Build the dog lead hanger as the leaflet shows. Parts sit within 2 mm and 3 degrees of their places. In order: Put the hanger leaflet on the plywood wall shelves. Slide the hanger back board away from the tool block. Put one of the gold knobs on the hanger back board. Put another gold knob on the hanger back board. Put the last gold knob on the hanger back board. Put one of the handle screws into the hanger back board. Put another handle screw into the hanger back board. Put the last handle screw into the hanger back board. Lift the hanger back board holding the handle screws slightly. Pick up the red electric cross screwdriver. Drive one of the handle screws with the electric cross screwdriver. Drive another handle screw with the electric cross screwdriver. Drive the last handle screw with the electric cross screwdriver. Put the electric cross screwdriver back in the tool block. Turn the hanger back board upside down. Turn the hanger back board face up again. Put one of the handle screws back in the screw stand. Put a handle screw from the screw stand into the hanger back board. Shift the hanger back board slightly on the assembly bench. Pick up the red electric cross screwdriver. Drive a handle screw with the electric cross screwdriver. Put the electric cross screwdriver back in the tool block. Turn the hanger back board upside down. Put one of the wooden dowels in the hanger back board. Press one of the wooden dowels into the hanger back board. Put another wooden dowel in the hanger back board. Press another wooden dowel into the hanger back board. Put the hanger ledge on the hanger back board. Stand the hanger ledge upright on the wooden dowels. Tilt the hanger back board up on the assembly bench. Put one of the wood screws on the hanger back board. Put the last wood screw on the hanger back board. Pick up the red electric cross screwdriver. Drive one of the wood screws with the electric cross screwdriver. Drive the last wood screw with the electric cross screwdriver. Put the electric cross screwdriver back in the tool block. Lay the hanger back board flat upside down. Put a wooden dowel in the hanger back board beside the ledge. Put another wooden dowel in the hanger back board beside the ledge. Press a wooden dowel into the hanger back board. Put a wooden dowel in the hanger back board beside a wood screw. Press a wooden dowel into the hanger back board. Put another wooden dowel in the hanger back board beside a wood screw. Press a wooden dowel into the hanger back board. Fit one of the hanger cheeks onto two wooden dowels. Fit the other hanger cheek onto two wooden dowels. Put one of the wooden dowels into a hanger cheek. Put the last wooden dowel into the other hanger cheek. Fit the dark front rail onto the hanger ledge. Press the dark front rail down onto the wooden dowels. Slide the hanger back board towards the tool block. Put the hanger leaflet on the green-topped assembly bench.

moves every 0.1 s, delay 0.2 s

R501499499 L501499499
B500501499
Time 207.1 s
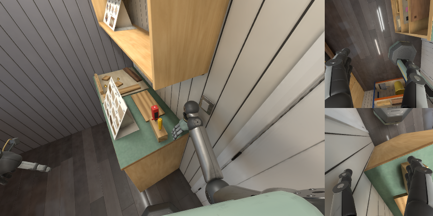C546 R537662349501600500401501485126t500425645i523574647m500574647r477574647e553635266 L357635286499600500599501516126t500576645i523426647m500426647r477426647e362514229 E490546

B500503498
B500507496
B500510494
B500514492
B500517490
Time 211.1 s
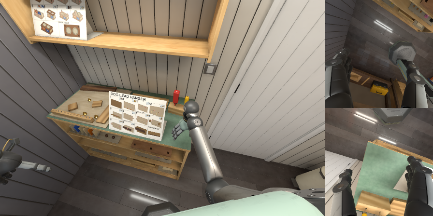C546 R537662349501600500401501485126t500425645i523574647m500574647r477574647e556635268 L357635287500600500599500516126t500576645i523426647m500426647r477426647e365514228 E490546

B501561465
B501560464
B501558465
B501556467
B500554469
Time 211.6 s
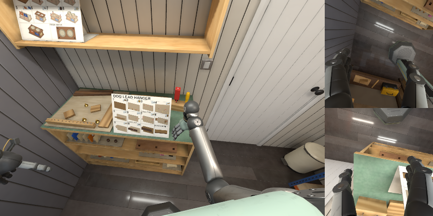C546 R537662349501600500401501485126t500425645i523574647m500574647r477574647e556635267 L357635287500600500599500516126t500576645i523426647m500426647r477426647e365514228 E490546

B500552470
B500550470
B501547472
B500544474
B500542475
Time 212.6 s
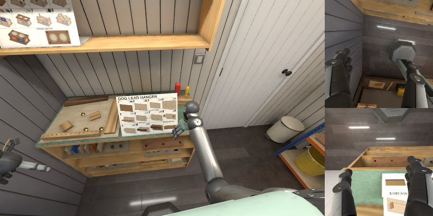C546 R537662349501600500401501485126t500425645i523574647m500574647r477574647e555635267 L357635286500600500599500516126t500576645i523426647m500426647r477426647e364514228 E490546

B500524486
B500521488
B500517490
B500514491
B500511493
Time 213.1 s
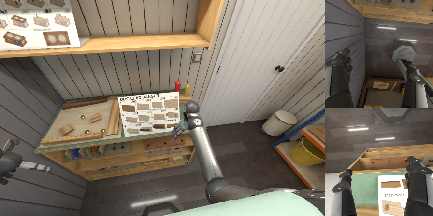C546 R537662349501600500401501485126t500425645i523574647m500574647r477574647e554635266 L357635286500600500599500516126t500576645i523426647m500426647r477426647e363514228 E490546

B500507496
B500503498
hold
hold
hold
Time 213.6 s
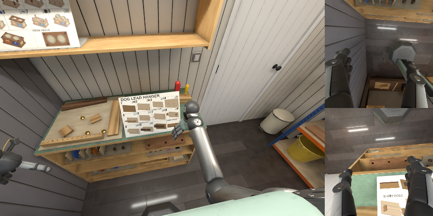C546 R537662349501600500401501485126t500425645i523574647m500574647r477574647e554635266 L357636286500600500599500516126t500576645i523426647m500426647r477426647e362514229 E490546

hold
hold
E507501
E526503
E544505
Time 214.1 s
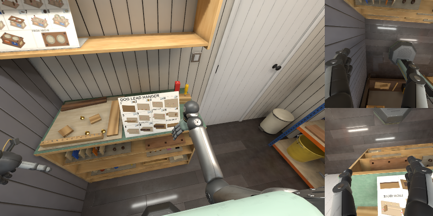C546 R537662349501600500401501485126t500425645i523574647m500574647r477574647e553635266 L357635287500600500599500516126t500576645i523426647m500426647r477426647e362514229 E490546

E549506
E536504
hold
hold
hold
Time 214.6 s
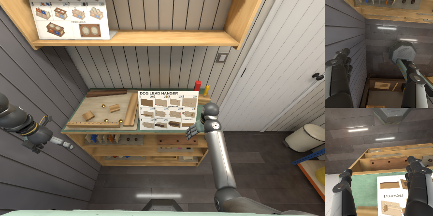C547 R559662340501600500400501504126t500425645i523574647m500574647r477574647e559635255 L371635313500600500600500497126t500576645i523426647m500426647r477426647e364514255 E501547

hold
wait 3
R501498500500499499500
R501496502501497496500
R500493505503495493500
R499490507504492489500e513497506
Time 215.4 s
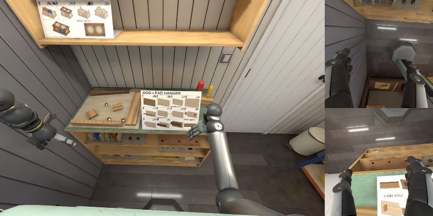C547 R561662339501600500400501505126t500425645i523574647m500574647r477574647e560635254 L372635315500600500600500495126t500576645i523426647m500426647r477426647e365514257 E502547

R499487508505490485500e516496508
R498487508506487483500e521495509
R497487508506485481500e526493510
R497489505507483478500e528491510
R497491503508482477500e531489510
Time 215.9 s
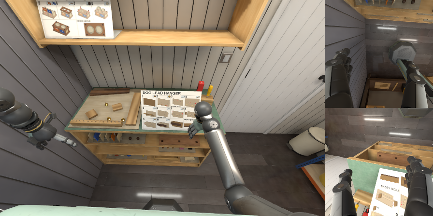C547 R561656344524597509404524490126t500425645i523574647m500574647r477574647e569633257 L372635315500600500600500495126t500576645i523426647m500426647r477426647e365514257 E502547

R498496499507481477500e533488509
R500501495507480477500e534486508
R504506490506479477500e533484506
R508511485504478478500e533483504
R512514482502480481500e532483503
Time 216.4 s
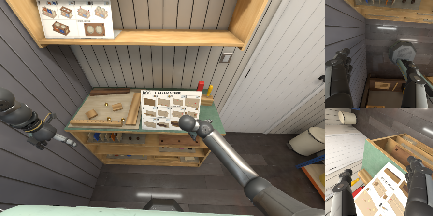C547 R560653345557573538436568464126t500425645i523574647m500574647r477574647e586627262 L372635315500600500600500495126t500576645i523426647m500426647r477426647e365514257 E502547

R516517478500481483500e530482501
R519518476498482484500e528482500
R521517475497484486500e525483499
R523516476496486488500e522485498
R523514478496488490500e519486498
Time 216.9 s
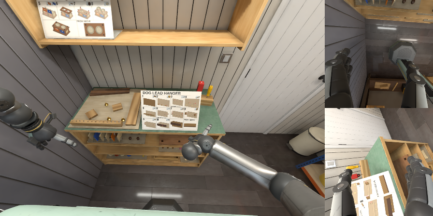C547 R566660336561553559475583451126t500425645i523574647m500574647r477574647e604617263 L372635315500600500600500495126t500576645i523426647m500426647r477426647e365514257 E502547

R519511481496491493500
R515508485497494495500
R510505490498497497500
R505502495499499498500
hold
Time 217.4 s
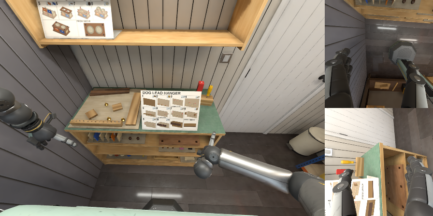C547 R576667326556547568502582442126t500425645i523574647m500574647r477574647e613610261 L372635315500600500600500495126t500576645i523426647m500426647r477426647e365514257 E502547

hold
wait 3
R502499498
hold
hold
hold
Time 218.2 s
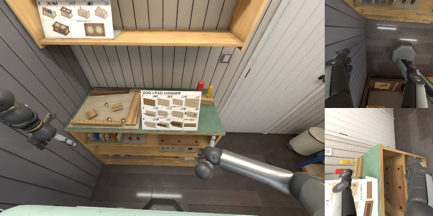C547 R577667325556547568502581442126t500425645i523574647m500574647r477574647e614609261 L372635315500600500600500495126t500576645i523426647m500426647r477426647e365514257 E502547

hold
R499500501500500502500
R497501503500500504500
R495502505500499506500
R494503506499499507500e501491512
R492503508499500509500e502488515
R490503509498500511500e502486517
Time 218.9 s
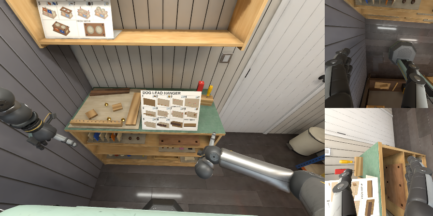C547 R576668326553550568499581442126t500425645i523574647m500574647r477574647e614608263 L372635315500600500600500495126t500576645i523426647m500426647r477426647e365514257 E502547

R489503509498500513500e501484518
R489503509497501514500e501481520
R488502509496501515500e502478521
R489501509495502515500e503475522
R490500508494503515500e502473522
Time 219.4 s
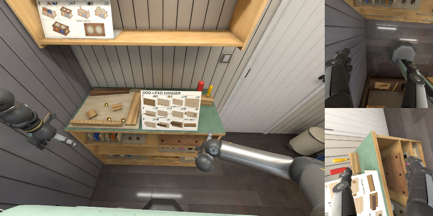C547 R570670332542562566481577439126t500425645i523574647m500574647r477574647e615601272 L372635315500600500600500495126t500576645i523426647m500426647r477426647e365514257 E502547

R491499506493504516500e502468522
R493497503491505516500e503467520
R496495501490506515500e503465517
R499494499490508514500e503463516
R502492497489509513500e502463513
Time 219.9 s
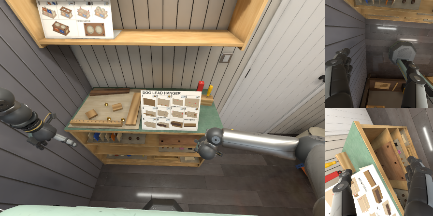C547 R564671335527577558460564434126t500425645i523574647m500574647r477574647e617586283 L372635315500600500600500495126t500576645i523426647m500426647r477426647e365514257 E502547

R504489495488510512500e502462511
R506487493488511510500e503463509
R507486492488511509500e502463507
R508485491489512508500e503466504
R509484490489512507500e503468502
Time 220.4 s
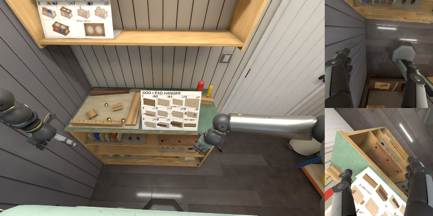C547 R564667334514591538436538433126t500425645i523574647m500574647r477574647e618566289 L372635315500600500600500495126t500576645i523426647m500426647r477426647e365514257 E502547

R509483489489512506500e501468500 Le500501502
R509482489490512506500e501471499
R509483489490511505500e500472498
R508484489491510504500e501477497
R507485491493509503500e499481498
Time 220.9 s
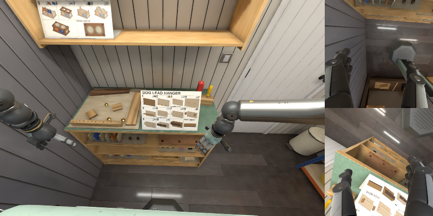C547 R568658328506599516417513446126t500425645i523574647m500574647r477574647e620548289 L372635315500600500600500495126t500576645i523426647m500426647r477426647e365514257 E502547

R506487492494508503500e500483497
R505490493495507502500e498488499
R503492495496505501500e500493499
R502495496498502501500e500496499
hold
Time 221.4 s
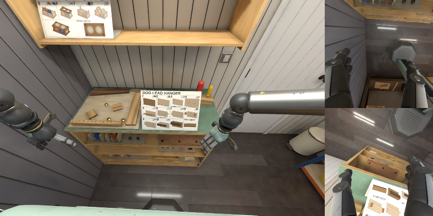C547 R571651323501600502409501459126t500425645i523574647m500574647r477574647e621538287 L372635315500600500600500495126t500576645i523426647m500426647r477426647e364514257 E502547

hold
hold
hold
L500499498500499500500
L499499498501497500500
L498498497501494500500
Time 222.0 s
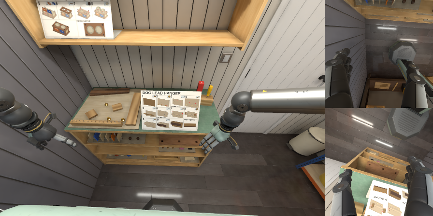C547 R571650323500600500408500461126t500425645i523574647m500574647r477574647e621537286 L372635315500600500600500495126t500576645i523426647m500426647r477426647e364514257 E502547

L496498495502491500500
L495499494502488500500
R501499499500501500500 L494500494502485500500
L494500494503483500500
R501500499500500500500 L494501493504480500500
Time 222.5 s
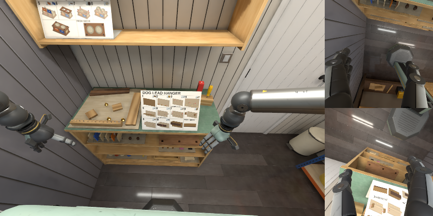C547 R571650323500600500408500461126t500425645i523574647m500574647r477574647e621537286 L370635313500600503600500509126t500576645i523426647m500426647r477426647e363515253 E502547

L494502492504478499500
L496503492503476498500e494509486
R500499499 L497504492504474497500e493513484
L499505493504473497500e492515483
L502507494504472496500e492517484
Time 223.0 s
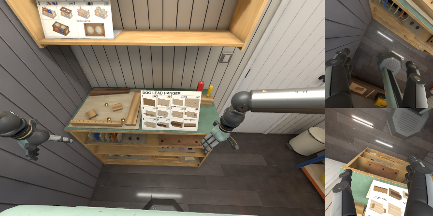C547 R571650323500600500408500462126t500425645i523574647m500574647r477574647e621537286 L366636310499600509589497546126t500576645i523426647m500426647r477426647e360517245 E502547

L505509495504472495500e493518485
L508510496504471494500e493520486
L511510498503471493500e493521488
L514510500503470492500e494521491
L516510502503471492500e495522493
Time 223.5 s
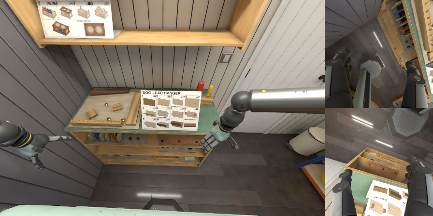C547 R571650323500600500408500462126t500425645i523574647m500574647r477574647e621537286 L367640308502599516553485583126t500576645i523426647m500426647r477426647e357525236 E502547

L518510504503472492500e495524494
L521509505503473491500e496524497
L522508507502473491500e496523500
L523507508502475491500e497521503
L524506509502476491500e498520505
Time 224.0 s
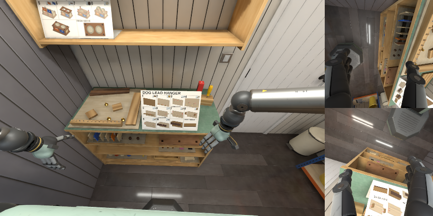C547 R571650323500600500408500462126t500425645i523574647m500574647r477574647e621537286 L376646310507597524500476597126t500576645i523426647m500426647r477426647e354537232 E502547

L523504509501478492500e498518507
L523503509501479492500e498519507
L522501510501481492500e499514508
L520501509501482492500e499511509
L518500508501484493500e499509509
